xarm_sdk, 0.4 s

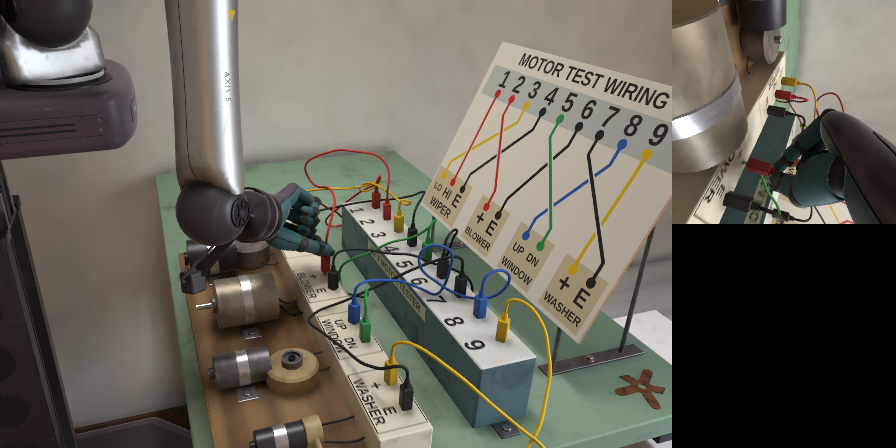R 379 -221 99, 81 0 -58, 2 100 4, 0, tips 15 39 125, 16 55 126, 6 43 73, -10 40 65, -21 39 59. Base. Camera 148 -930 489, 30 85 -43, 94 -33 0
arm.set_servo_cartesian([378.7, -221.2, 99.3, 175.9, 54.2, 175.3])
arm.set_gripper_position(0)
arm.move_thumb(14.6, 39.0, 124.6)
arm.move_index(16.1, 54.6, 126.1)
arm.move_middle(6.2, 43.3, 73.2)
arm.move_ring(-10.3, 40.4, 65.3)
arm.move_little(-21.3, 39.3, 58.6)
base.move(0.0, 0.0, 0.0)

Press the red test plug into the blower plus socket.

arm.set_servo_cartesian([378.5, -221.5, 95.6, 176.0, 54.2, 175.3])
arm.move_thumb(16.7, 59.7, 117.8)
arm.move_index(20.0, 34.3, 118.4)
arm.move_middle(6.2, 43.3, 69.0)
arm.move_ring(-10.2, 40.4, 61.1)
arm.move_little(-20.5, 39.2, 54.7)
